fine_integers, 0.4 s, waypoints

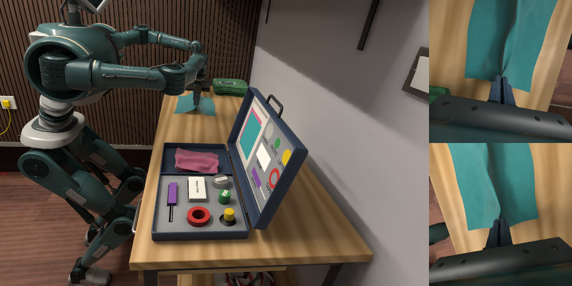R 458 164 59, 0 26 -97, 100 -3 0, 3. L 465 393 61, 0 -26 -96, -100 3 -1, 3. Base. Camera 374 -997 474, 14 87 -47, 99 -11 8
45764,16408,5915,-21106,-20552,-2710,291,46453,39300,6090,20513,-21126,2890,330,0,0,0

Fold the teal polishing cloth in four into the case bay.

46772,15020,14410,-20048,-21487,-2524,0,45377,37846,14593,21551,-20106,3013,0,0,0,1
